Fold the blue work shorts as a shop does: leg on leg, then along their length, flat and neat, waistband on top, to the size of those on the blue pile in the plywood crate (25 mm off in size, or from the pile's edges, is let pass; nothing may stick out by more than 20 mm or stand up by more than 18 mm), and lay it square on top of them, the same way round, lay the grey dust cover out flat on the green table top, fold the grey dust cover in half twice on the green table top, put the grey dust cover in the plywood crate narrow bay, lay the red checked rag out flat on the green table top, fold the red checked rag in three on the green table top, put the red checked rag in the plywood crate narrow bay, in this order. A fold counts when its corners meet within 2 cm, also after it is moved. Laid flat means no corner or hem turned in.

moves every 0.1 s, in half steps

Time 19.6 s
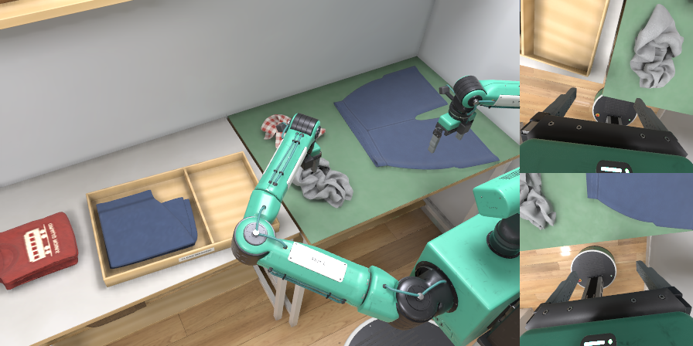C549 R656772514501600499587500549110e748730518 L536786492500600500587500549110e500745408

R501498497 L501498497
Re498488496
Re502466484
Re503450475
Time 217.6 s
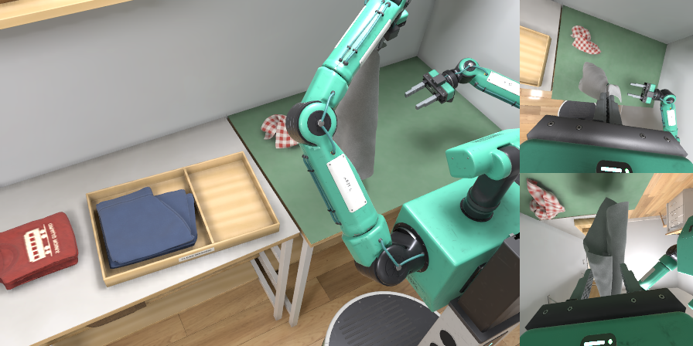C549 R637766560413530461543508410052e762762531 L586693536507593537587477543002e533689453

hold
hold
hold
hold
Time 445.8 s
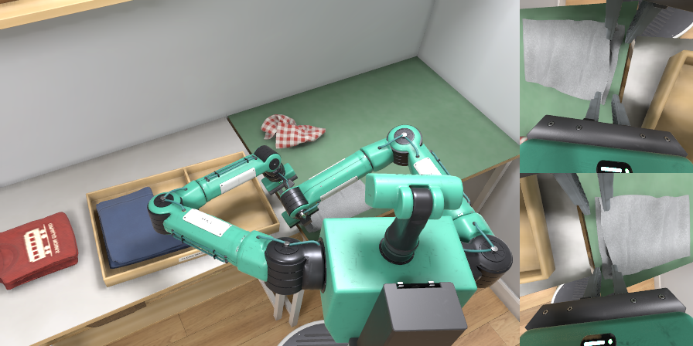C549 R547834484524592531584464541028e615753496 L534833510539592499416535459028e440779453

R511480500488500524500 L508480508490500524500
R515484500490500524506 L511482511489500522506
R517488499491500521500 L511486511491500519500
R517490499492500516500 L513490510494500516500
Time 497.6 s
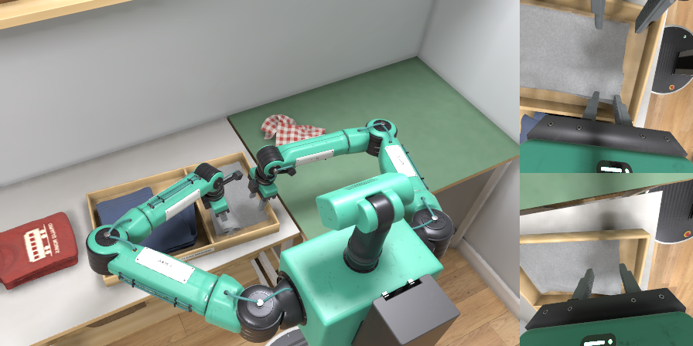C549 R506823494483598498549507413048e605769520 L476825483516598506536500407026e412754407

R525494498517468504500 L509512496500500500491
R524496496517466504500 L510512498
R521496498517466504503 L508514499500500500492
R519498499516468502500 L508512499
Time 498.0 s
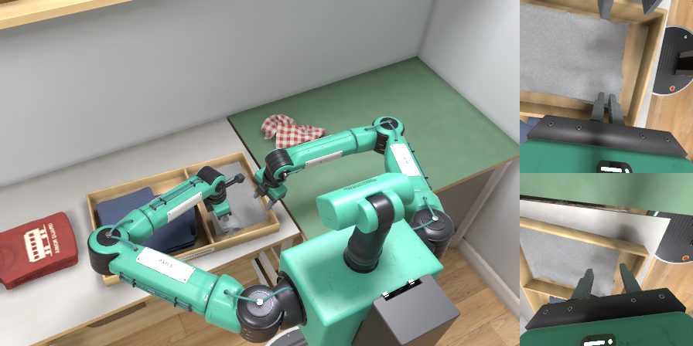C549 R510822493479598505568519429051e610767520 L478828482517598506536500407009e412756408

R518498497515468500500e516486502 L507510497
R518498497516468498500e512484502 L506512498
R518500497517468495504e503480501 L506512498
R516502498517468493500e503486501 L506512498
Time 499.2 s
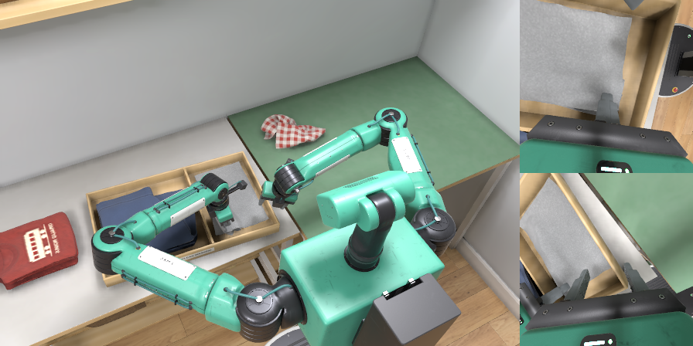C549 R518824492481595525598521495066e610757520 L479836482516598506536500407000e413759410

R507504495514470486500 L502508499
R507504495514470486500 L502506499
R506504493514470486504 L502508499
R507504495514472486500 L503508497
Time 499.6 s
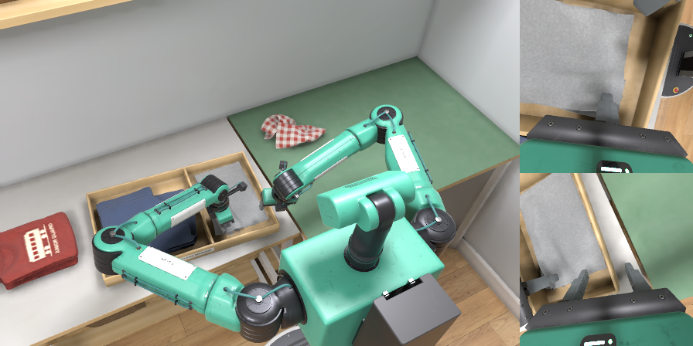C549 R519825491485594531597509521069e606754520 L479838482516598506536500407000e413760410

R505502496511476489500 L501506497
R505502496508482492500 L502504499
R503500497507488495500 L502502499
R504500498503494497500
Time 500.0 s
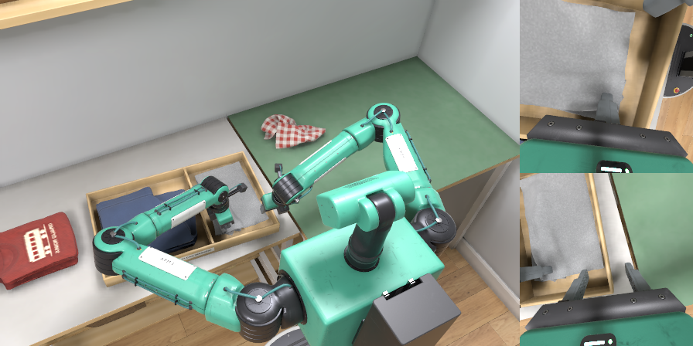C549 R520826491486593535594501534069e603752520 L479839482516598506536500407000e413761410

hold
hold
hold
R510490498497502503497 L502490499501500502510
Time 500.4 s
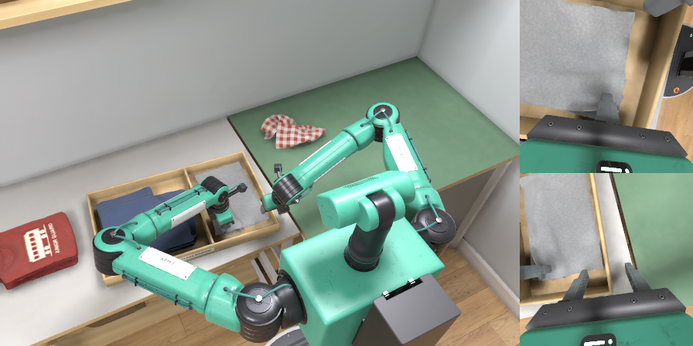C549 R520826491487593535593500536069e603752520 L479840482516598506536500407000e413761410

R521482498492504508492 L504478498499500503509
R537472500488506514500 L511466500499500503500
R549468504485508517494 L515460500498500505508
R557472511483508516500 L522464502499500507500
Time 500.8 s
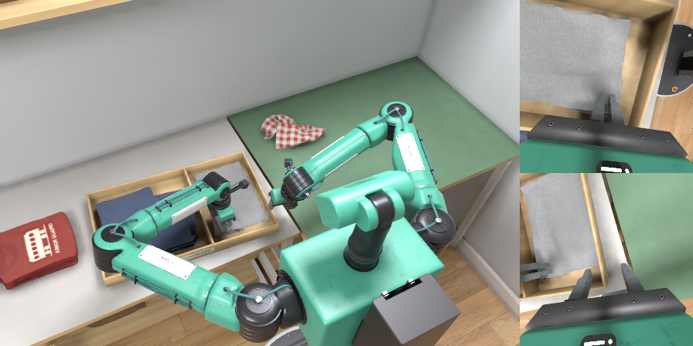C549 R526821491480594528594510531055e616752520 L481834482514599505536500407011e414758412

R559480517483508511493 L530474500497500508513
R563486522482508508500 L544480501497500508500
R566490523483508505494 L558482500497502508508
R564492523482510503500 L565486501499502507500
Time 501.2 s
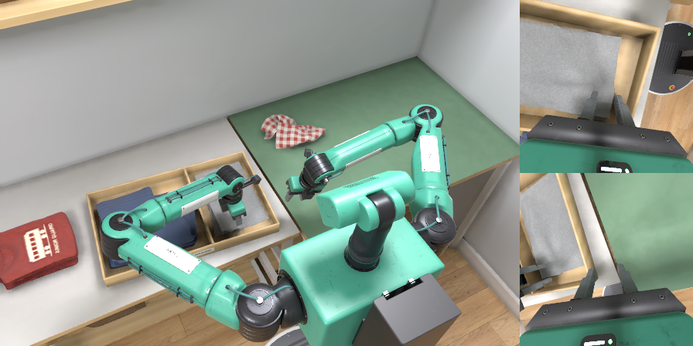C549 R539818495475595518595520524042e638753518 L489829483509600503536500407032e418755420

R559494521482510503496 L568490502499500507500
R546496518484508504500 L564498508497500508500
R536498513488506503500 L558506510496500506500e549490560
R527498508489506500500 L550514512498500505500
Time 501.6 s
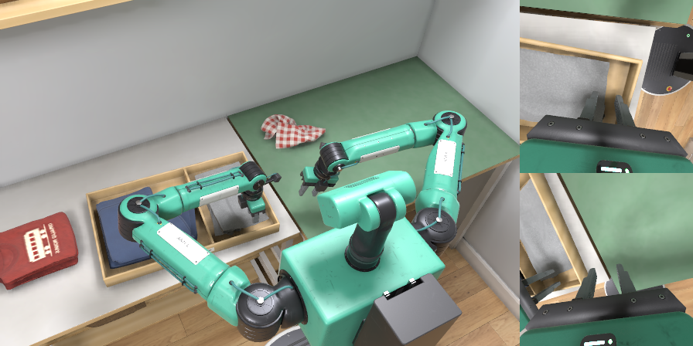C549 R549817499474596508596525515038e654755513 L503829485503600501535500406032e427753432

R519498505493506499497e520494492 L542516513500500504503
R512498502496504500500 L532516509500500504500
R507498501496502500500 L524512505499500503500
L512506502
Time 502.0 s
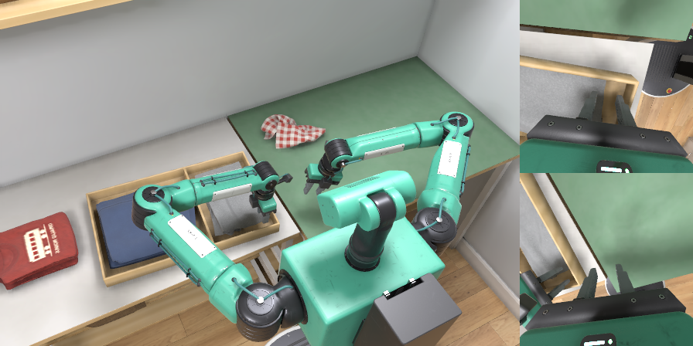C549 R552817501474596504596525511035e658754512 L510832487500600500535500406035e434754439

hold
L499498498
hold
hold
hold
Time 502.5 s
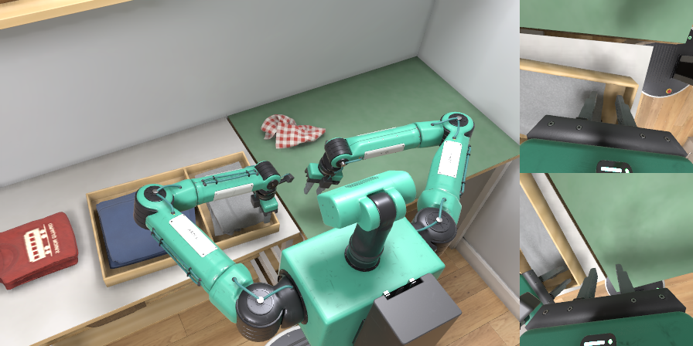C549 R552817501474597504596525511035e658754512 L511833487500600500535500406035e435755440

R498498496
L497500497
hold
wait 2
L497500499
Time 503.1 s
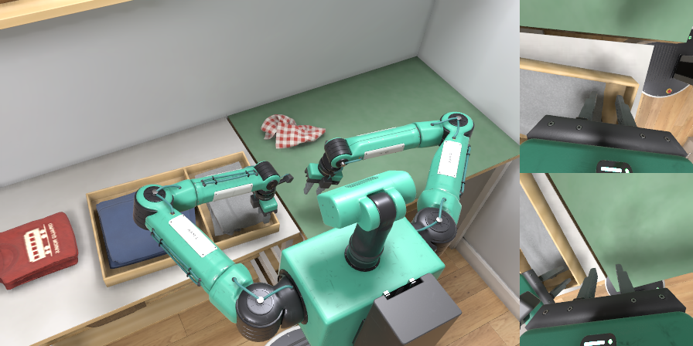C549 R552817501474597504596525511035e658754512 L510833487500600500535500406035e434755440

L496504500
L494512500
L492516501
L494518500
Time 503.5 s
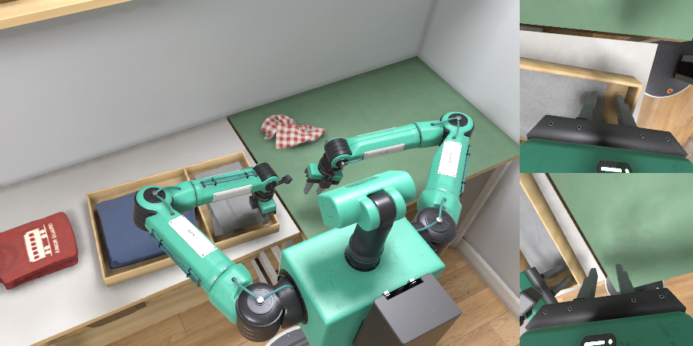C549 R552817501474597504596525511035e658754512 L509835488500600500535500406035e434756439

L496518502
L497516499
L499514498
L499510498
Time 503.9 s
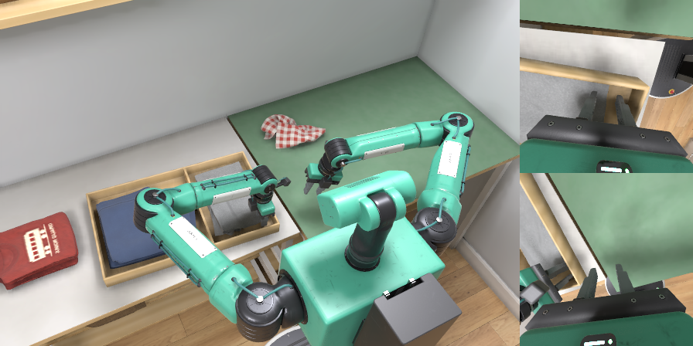C549 R552817501474597504596525511035e658754512 L509839488500600500535500406035e434758439

L501508497
hold
hold
L499498498
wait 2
L499500498
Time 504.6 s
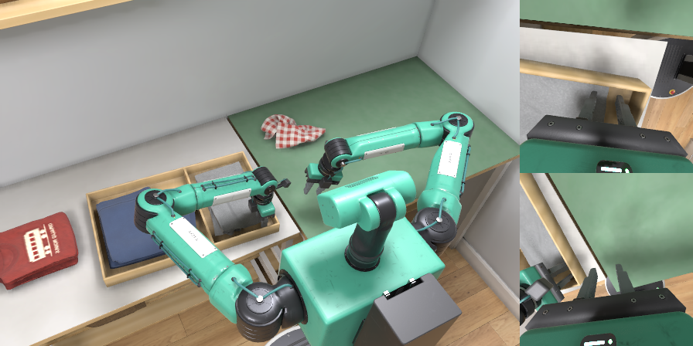C549 R552817501474597504596525511035e658754512 L509840488500600500535500406035e434759440

L499504498
hold
hold
hold
L499500498
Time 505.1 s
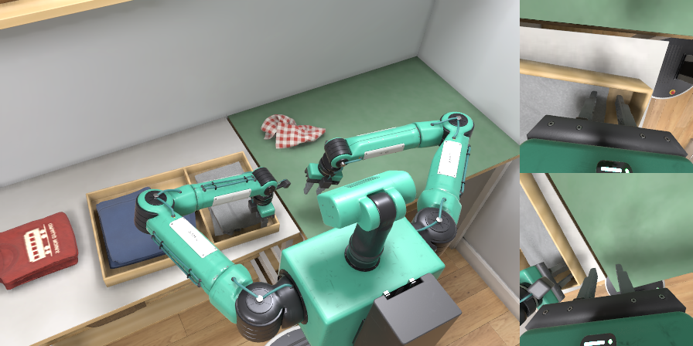C549 R552817501474597504596525511035e658754512 L509841488500600500535500406035e434760440

L499504498
hold
hold
R497500499
L499502498500500500495
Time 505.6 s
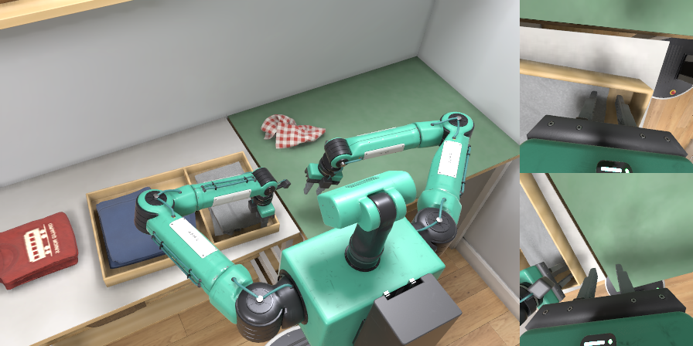C549 R552817501474597504596525511035e657754512 L509841488500600500535500406035e434760440

R499498498 L500502500
L498502501500500500495
L497502503
L497502503498500501495
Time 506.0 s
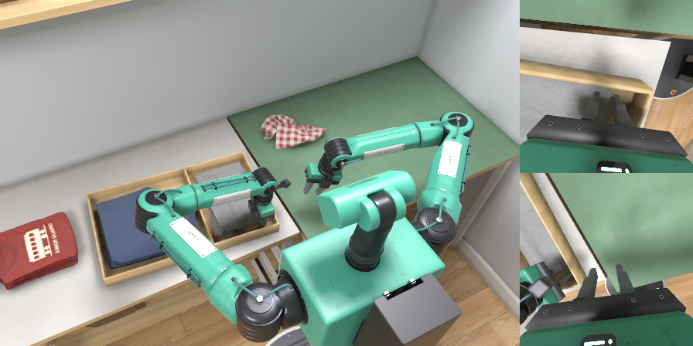C549 R552817501474597504596525511035e657754512 L508841489500600500535500406025e434760440

L497502503
L497502503500498500495
L497502503
L497502503500500500495
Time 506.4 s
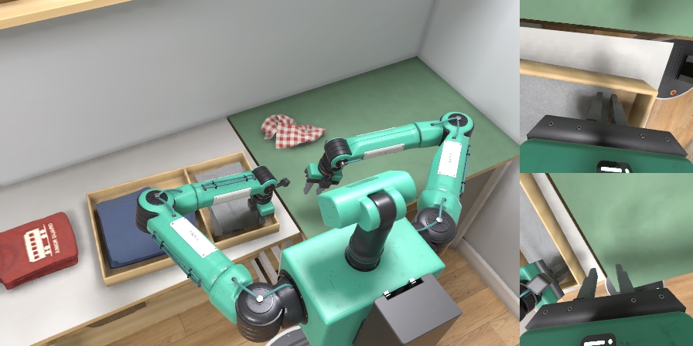C549 R552817501474597504596525511035e657754512 L508841490500600500536500407015e435760440

L495502504
L496502506500500500496
hold
L497506503
